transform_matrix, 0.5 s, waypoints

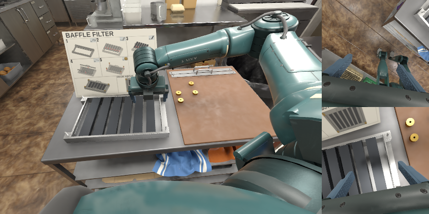R 481 -210 107, 31 -15 -94, -45 -90 0, 108. L 337 277 239, 0 1 -100, 0 -100 -1, 110. Base. Head -30 46. Camera 99 -40 492, 60 -35 -72, -50 -87 0
right matrix: 0.842 -0.446 0.305 0.481 -0.420 -0.895 -0.150 -0.210 0.340 -0.002 -0.940 0.107; gripper: 0.108
left matrix: 1.000 0.000 0.001 0.337 0.000 -1.000 0.007 0.277 0.001 -0.007 -1.000 0.239; gripper: 0.110
base: 0.000 0.000 0.000
head: -0.525 0.804

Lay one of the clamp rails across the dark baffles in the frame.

right gripper: 0.110
base: -0.002 -0.008 0.045
